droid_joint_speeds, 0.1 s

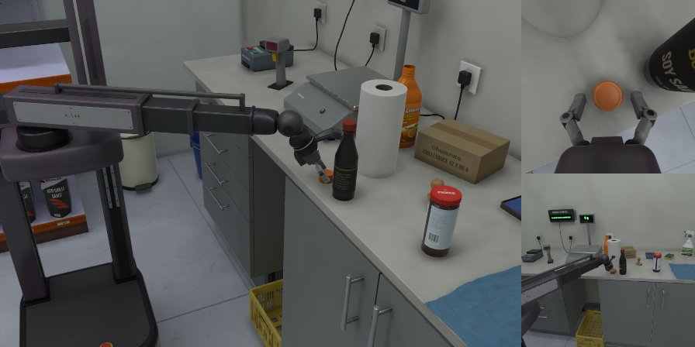R joints -59 121 139 8 -58 166, 463 736 20, 18 52 -84, 95 -33 0, 62. Torso joints 642. Camera 1602 94 781, -80 31 -51, 36 93 0

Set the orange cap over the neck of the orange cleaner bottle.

[0.00, -0.001, -0.001, -0.01, 0.00, 0.01, 0.47, 0.002]
